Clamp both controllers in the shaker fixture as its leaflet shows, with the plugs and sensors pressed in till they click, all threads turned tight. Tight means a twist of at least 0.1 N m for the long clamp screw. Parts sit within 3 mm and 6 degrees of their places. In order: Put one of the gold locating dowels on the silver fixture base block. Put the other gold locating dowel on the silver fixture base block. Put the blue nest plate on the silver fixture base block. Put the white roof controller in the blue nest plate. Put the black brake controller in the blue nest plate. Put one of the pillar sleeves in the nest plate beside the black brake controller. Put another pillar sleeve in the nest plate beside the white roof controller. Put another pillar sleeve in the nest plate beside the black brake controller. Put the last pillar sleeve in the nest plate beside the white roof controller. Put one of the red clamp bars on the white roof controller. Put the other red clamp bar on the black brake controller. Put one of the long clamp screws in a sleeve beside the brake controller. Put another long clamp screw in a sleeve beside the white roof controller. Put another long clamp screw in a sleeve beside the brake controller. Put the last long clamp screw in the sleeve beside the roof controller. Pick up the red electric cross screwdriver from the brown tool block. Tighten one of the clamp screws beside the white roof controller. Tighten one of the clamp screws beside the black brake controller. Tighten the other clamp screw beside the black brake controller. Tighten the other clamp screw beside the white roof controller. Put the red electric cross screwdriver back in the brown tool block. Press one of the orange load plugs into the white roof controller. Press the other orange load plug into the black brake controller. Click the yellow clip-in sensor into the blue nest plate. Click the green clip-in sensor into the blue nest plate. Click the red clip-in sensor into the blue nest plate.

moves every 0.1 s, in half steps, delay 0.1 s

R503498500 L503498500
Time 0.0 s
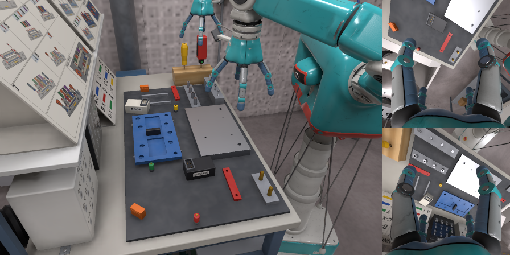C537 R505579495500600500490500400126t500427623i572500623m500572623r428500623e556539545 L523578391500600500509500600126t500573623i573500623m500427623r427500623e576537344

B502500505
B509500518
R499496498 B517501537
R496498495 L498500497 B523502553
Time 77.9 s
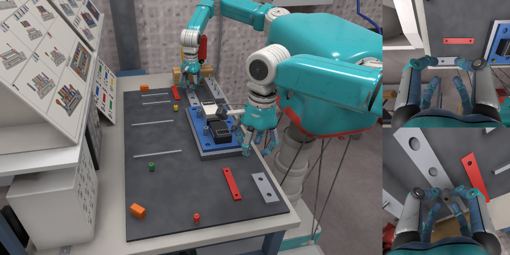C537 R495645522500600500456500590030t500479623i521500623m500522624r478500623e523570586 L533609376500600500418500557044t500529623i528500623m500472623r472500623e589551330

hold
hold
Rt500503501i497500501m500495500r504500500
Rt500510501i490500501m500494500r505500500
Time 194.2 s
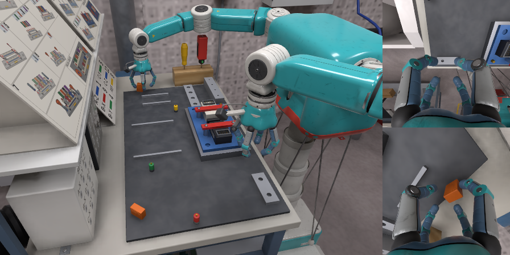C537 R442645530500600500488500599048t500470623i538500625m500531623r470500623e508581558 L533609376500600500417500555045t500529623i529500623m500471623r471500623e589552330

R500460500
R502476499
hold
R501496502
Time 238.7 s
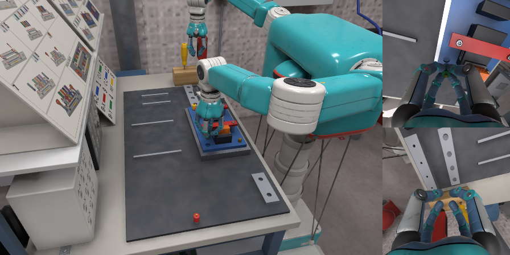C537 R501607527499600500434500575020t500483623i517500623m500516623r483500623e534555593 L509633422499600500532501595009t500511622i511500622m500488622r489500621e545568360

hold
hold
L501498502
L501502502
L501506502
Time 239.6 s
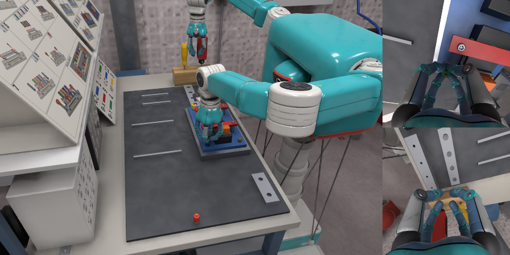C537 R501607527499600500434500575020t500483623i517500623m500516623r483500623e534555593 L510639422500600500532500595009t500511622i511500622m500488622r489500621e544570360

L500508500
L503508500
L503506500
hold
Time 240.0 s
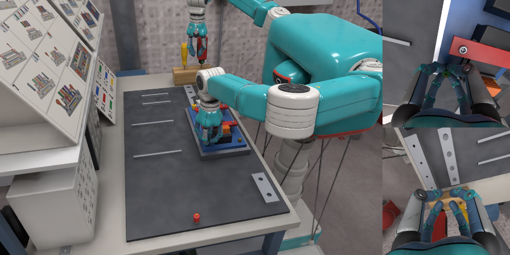C537 R501607527499600500434500575020t500483623i517500623m500516623r483500623e534555593 L510641422500600500532500595009t500511622i511500622m500488622r489500621e544571361

hold
L500506500
L500514500
L502520499
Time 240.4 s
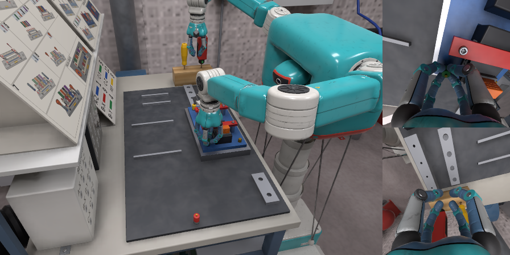C537 R501607527499600500434500575020t500483623i517500623m500516623r483500623e534555593 L510642422500600500532500595009t500511622i511500622m500488622r489500621e544572361

L502524499t500476482i468500473m500534470r531500475
L502524499t500475481i467500471r533500472
L502522499t500474479i466500468m500536467r534500469
L502514499i465500467m500537466r535500468
L502506499t500473477i464500465m500538464r536500466
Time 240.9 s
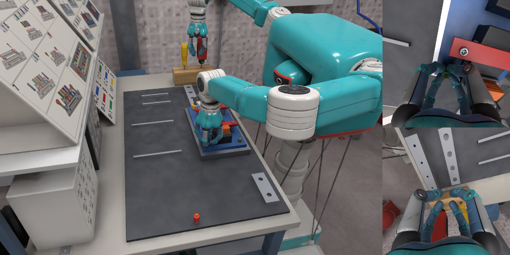C537 R502607527499600500434500575020t500483623i517500623m500516623r483500623e534555593 L510643422499600500532500595009t500510621i511500621m500488622r489500621e544572361

L502498499t500472477i463500464m500538463r536500465
L503492500t500472476i463500463m500539462r537500464
L503492500t500471476
hold
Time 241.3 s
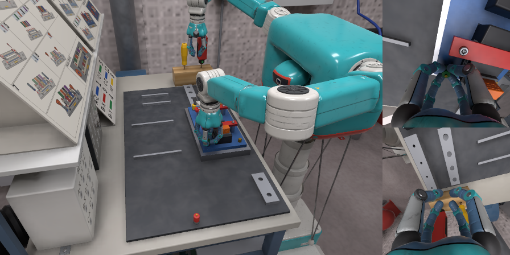C537 R501607527500600500434500575020t500483623i517500623m500516623r483500623e534555593 L510642422500600500532500595009t500511621i511500621m500488622r489500621e544572361

hold
Lt500484490i477500485m500524484r522500485
Lt500501500i499500500m500501500r501500500
L503496500t500501500i501500500m500499500r499500500
L501494502t500502500i502500500m500498500r498500500
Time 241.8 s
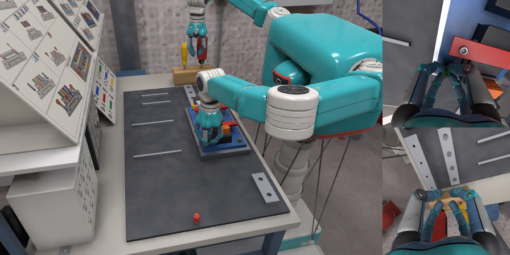C537 R501607527499600500434500575020t500483623i517500623m500516623r483500623e534555593 L510642422500600500532500595012t500512622i513500622m500487623r487500622e544572361

L503472500t500503499i502500499m500497499r497500499
L502448496i502500499
L500438476t500503500i503500500m500497500
L495442452t500503501i504500501m500497501r497500501
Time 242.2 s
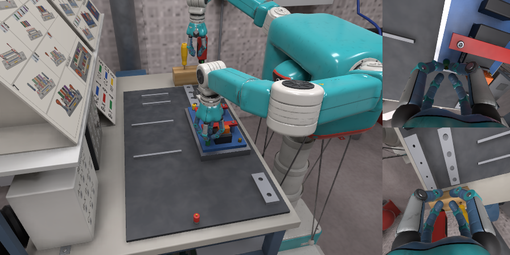C537 R501607527499600500434500575020t500483623i517500623m500516623r483500623e534555593 L510635421500600500532500595018t500515621i515500622m500484622r485500621e544569360

L489470424t500503501m500497501r497500502
L486498406i503500501r497500502
L484510400t500502501
L483512399
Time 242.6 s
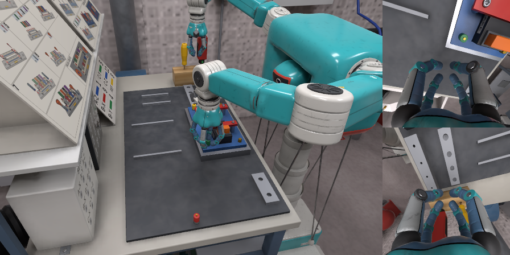C537 R501607527499600500434500575020t500483623i517500623m500516623r483500623e534555593 L507630404500600500532500595024t500518622i518500623m500481623r482500623e552566350

L485512397m500499500r499500500e539500462
L486510399e538504464
L486510399e536506468
L485512402
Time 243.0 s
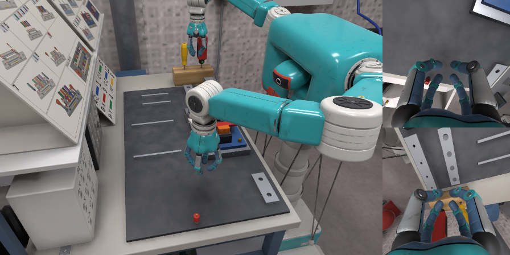C537 R501607527499600500434500575020t500483623i517500623m500516623r483500623e534555593 L503633381500600500532500595026t500520623i519500623m500481623r481500623e561567341

L484510403
L486510409
L491508427501498502500
L494504448
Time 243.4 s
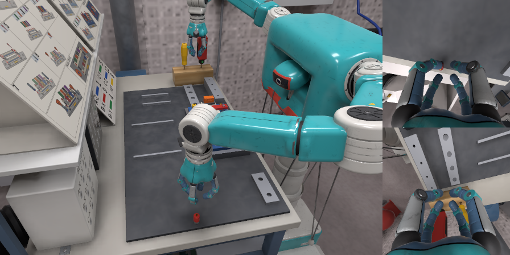C537 R501607527499600500434500575020t500483623i517500623m500516623r483500623e534555593 L500636360500600500532500595026t500520623i519500623m500480623r481500623e566569337

L497500472
hold
hold
hold
L503516500
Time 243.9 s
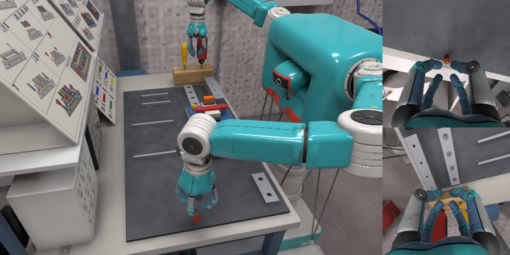C537 R501607527499600500434500575020t500483623i517500623m500516623r483500623e534555593 L499637355500600500531500595026t500520623i519500623m500480623r481500623e568570336

L503534500499500498500
L502540499
L502538499
L503532500
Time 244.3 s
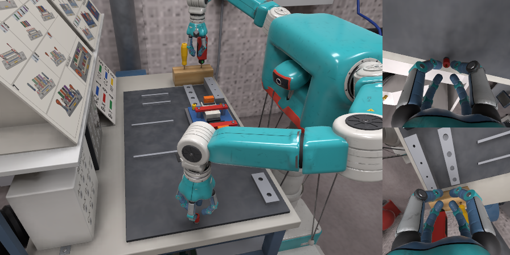C537 R501607527499600500434500575020t500483623i517500623m500516623r483500623e534555593 L499642355501600500531500595026t500520623i519500623m500480623r481500623e567573336

L503528500
L501516502
hold
hold
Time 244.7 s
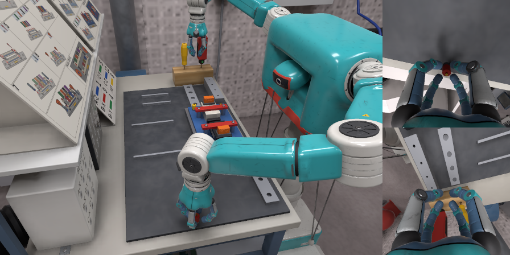C537 R501607527499600500434500575020t500483623i517500623m500516623r483500623e534555593 L499650355501600500532500595026t500520623i519500623m500480623r481500623e566576336

hold
Lt500495500i496500500m500504500r505500500
hold
Lt500495500i496500500m500504500r505500500
Lt500495500i495500500m500505500r505500500
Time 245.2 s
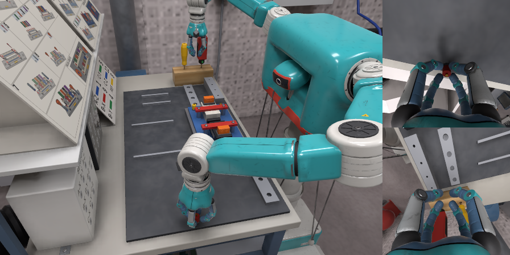C537 R501607527499600500434500575020t500483623i517500623m500516623r483500623e534555593 L499650355500600500532500595019t500515623i516500623m500483623r484500623e566576336

Lr504500500
Lt500499499i499500499m500501499r502500499
Lt500487492i482500489m500518489r519500488
Lt500477484i469500476m500531476r532500475
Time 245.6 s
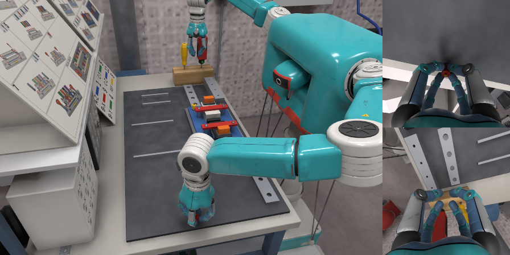C537 R501607527499600500434500575020t500483623i517500623m500516623r483500623e534555593 L499649355500600500532500595014t500513623i514500623m500486623r487500623e566576336

L502486503500498500500t500475482i467500473m500533473r534500472
L505464511500496500500t500474479i465500468m500535469r536500467
L512452533500490500500t500474479i465500468m500535469
L523456565500480500500i465500469r535500468
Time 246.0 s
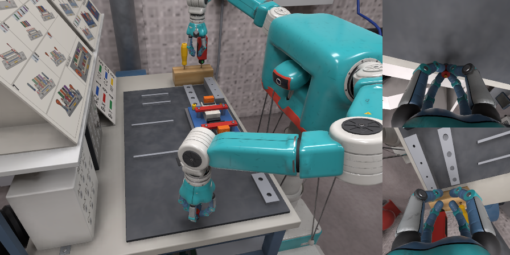C537 R501607527500600500434500575020t500483623i517500623m500516623r483500623e534555593 L499646356501600500530500595009t500510622i512500621m500488621r489500622e566575336

L530464585500474500500t500474479i464500467m500536468r536500466
L533464592500474500500t500473478m500536466r537500465e488474511
L531464594500474500500i464500466e485470516
L532466595500472500500e480476520
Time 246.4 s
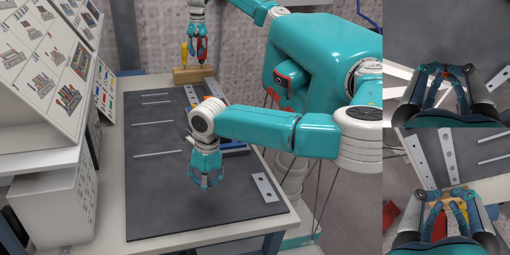C537 R501607527499600500434500575020t500483623i517500623m500516623r483500623e534555593 L506637376500600500511500599009t500510622i511500621m500488621r489500622e566569337

L534468594500472500500
L531464594500472500500
L532466591500470500500
L530464592500470500500
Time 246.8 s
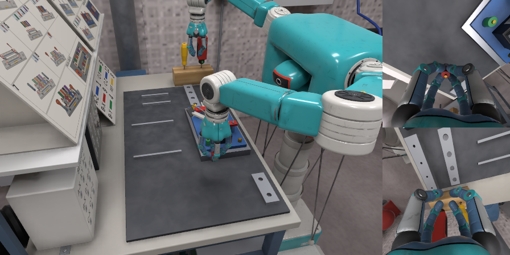C537 R501607527499600500434500575020t500483623i517500623m500516623r483500623e534555593 L513630396500600500489500599009t500510622i511500621m500488621r489500622e561564342

L530464592500472500500
L531464594500472500500
L531466594500472500500
L531466594500472500500
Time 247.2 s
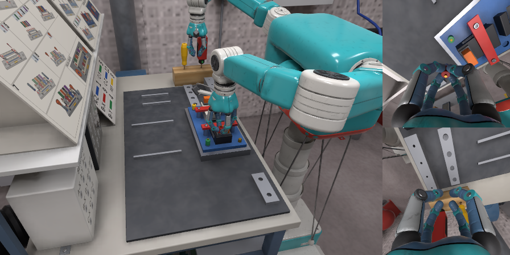C537 R501607527499600500434500575020t500483623i517500623m500516623r483500623e534555593 L518623414499600499470500596009t500510622i511500621m500488621r489500622e552560352

L530466592500472500500e465470568
L530464592500472500500e470466571
L530466592502470499500e474468576
L531470594502470499500e476472579
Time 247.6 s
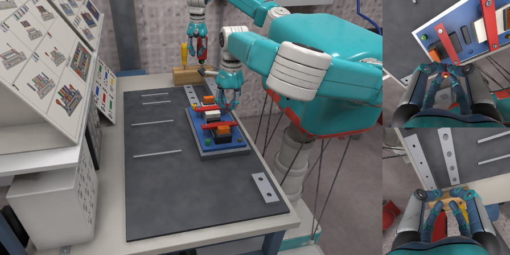C537 R501607527500600500434500575020t500483623i517500623m500516623r483500623e534555593 L525616438500600499448501586009t500510622i511500621m500488621r489500622e545553367

L527496582501474502500e477488574
L519540560501482502500
L510574535500490500500
L504588512500496500500
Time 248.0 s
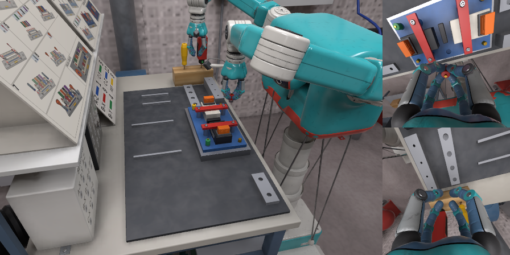C537 R501607527499600500434500575020t500483623i517500623m500516623r483500623e534555593 L530620453500600499435500576009t500510622i511500621m500488621r489500622e539551382

L501580502
L503562500
L503536500
L500514500
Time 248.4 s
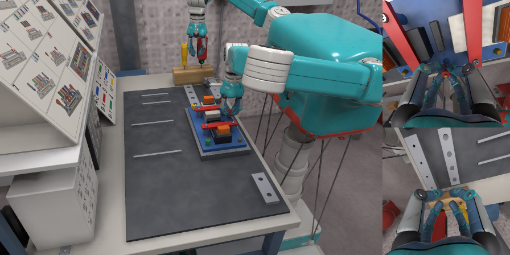C537 R501607527499600500434500575020t500483623i517500623m500516623r483500623e534555593 L531636454500600499434500575009t500510622i511500621m500488621r489500622e536561386

hold
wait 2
L503498500
L503504500
L501508502
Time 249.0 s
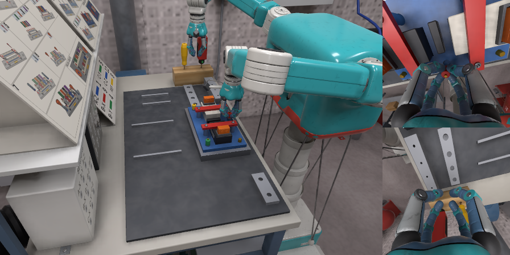C537 R501607527499600500434500575020t500483623i517500623m500516623r483500623e534555593 L530637454500600500434500575009t500510622i511500621m500488621r489500622e535562386

L501508502
L501508502
L501510502
L501510502
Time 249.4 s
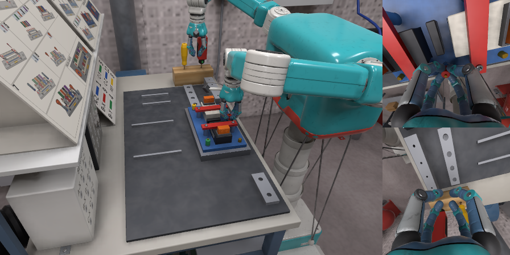C537 R501607527499600500434500575020t500483623i517500623m500516623r483500623e534555593 L530639454500600499434500575009t500510622i511500621m500488621r489500622e535563386

L503508500
L502506499
L500504500
L500500500
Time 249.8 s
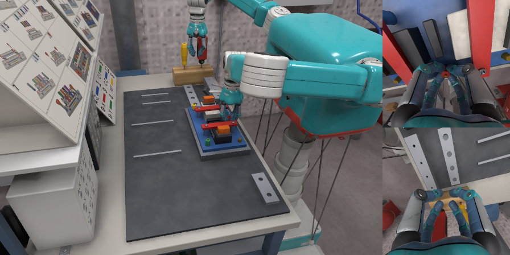C537 R501607527499600500434500575020t500483623i517500623m500516623r483500623e534555593 L531642455500600500434500575009t500510622i511500621m500488621r489500622e535565386

hold
hold
L500506500
L500514500
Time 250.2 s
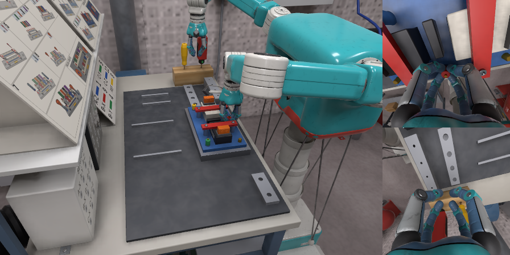C537 R501607527499600500434500575020t500483623i517500623m500516623r483500623e534555593 L530642455500600500434500575009t500510622i511500621m500488621r489500622e535565387

L502520499
L500524497t500472477i463500465m500537465r537500463
L499524498t500472476i462500463m500538464r538500462
L499522498t500471475i462500462m500538463r539500461
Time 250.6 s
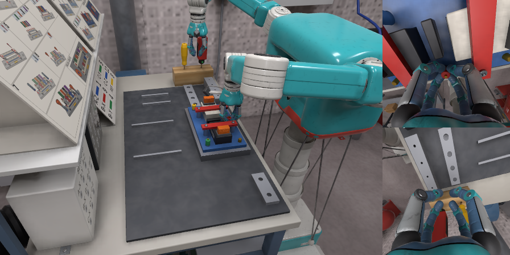C537 R502607527499600500434500575020t500483623i517500623m500516623r483500623e534555593 L531643455499600500434499575008t500510621i511500621m500488620r489500621e535566387

L499514498i462500461m500539462r539500460
L500506497
L500498497
L500492500
L500492500
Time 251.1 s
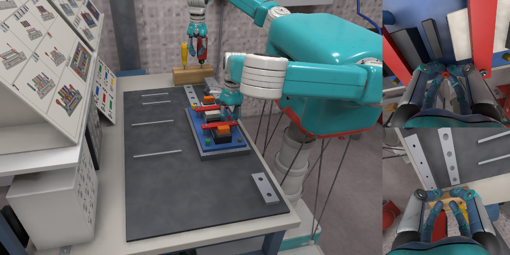C537 R501607527499600500434500575020t500483623i517500623m500516623r483500623e534555593 L531642455500600500434500575009t500510621i511500621m500488621r489500621e535565386

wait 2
Lt500477482i468500473m500533473r533500472
L500494500t500491495i487500493m500513493r513500493
L500496500t500501500i501500500m500499500r499500500
L500494500t500502500i502500500m500498500r498500500
L500472500
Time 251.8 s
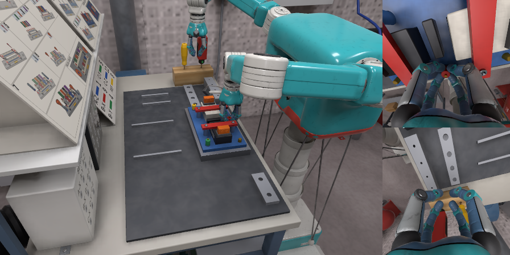C537 R501607527499600500434500575020t500483623i517500623m500516623r483500623e534555593 L531642455500600500434500575010t500511622i512500622m500487622r488500622e535565386

L502446496
L504432475i499500500
L505432449t500502501i501500501m500500501r499500501
L506446424t500503501i503500501m500499501r497500501e535464425
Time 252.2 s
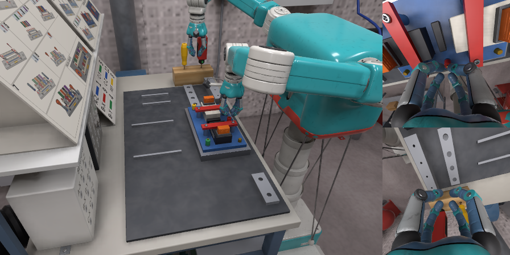C537 R501607527499600500434500575020t500483623i517500623m500516623r483500623e534555593 L530632452499600500434500575014t500512621i513500621m500485621r486500622e537560383

L506462406t500504501i503500501m500498501e543476409
L504472400t500503501i503500501e550482406
L505472398m500498501
L505472398r499500500
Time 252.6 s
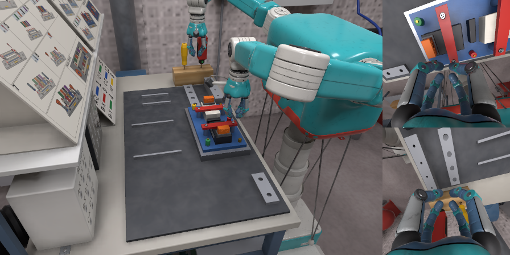C537 R501607527499600500434500575020t500483623i517500623m500516623r483500623e534555593 L531623433499600500434500575019t500516623i516500622m500484623r484500623e546553364

L506472399
L506472399
L504472400500500500500
L504472400
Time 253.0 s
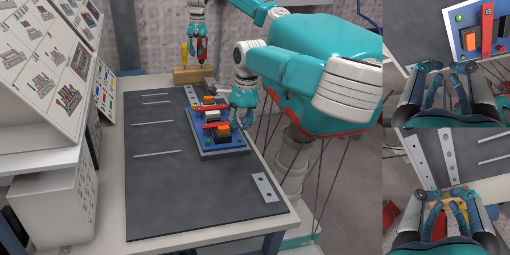C537 R501607527500600500434500575020t500483623i517500623m500516623r483500623e534555593 L532617410499600500434500575021t500517623i517500623m500483623r483500623e562552346

L506470399
L505470402e581494458
L504474408e572498467
L504478428500500500500e555502477
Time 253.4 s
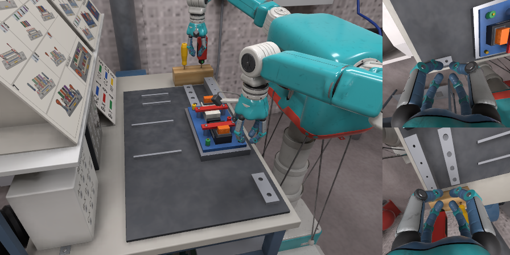C537 R501607527499600500434500575020t500483623i517500623m500516623r483500623e534555593 L533612388500600500434500575021t500517623i517500623m500483623r483500623e580552334

L504484448e538500487
L500490473
hold
hold
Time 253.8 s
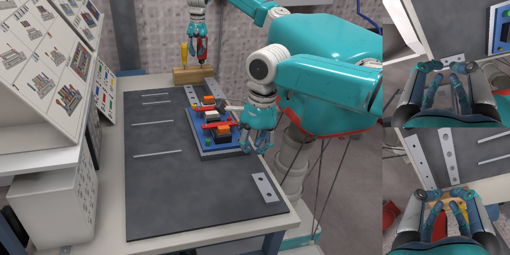C537 R501607527499600500434500575020t500483623i517500623m500516623r483500623e534555593 L533609376500600500434500575021t500517623i517500623m500483623r483500623e589552330

hold
L503498500
hold
hold
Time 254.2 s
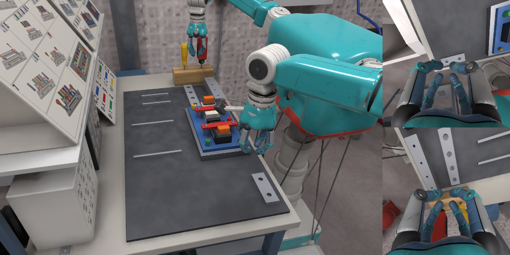C537 R501607527499600500434500575020t500483623i517500623m500516623r483500623e534555593 L533609376500600500434500575021t500517623i517500623m500483623r483500623e589552330

hold
hold
hold
hold
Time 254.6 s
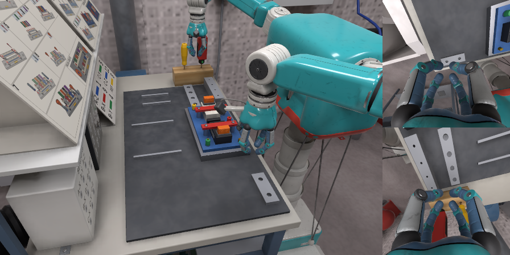C537 R501607527499600500434500575020t500483623i517500623m500516623r483500623e534555593 L533609376500600500434500575021t500517623i517500623m500483623r483500623e589552330

done
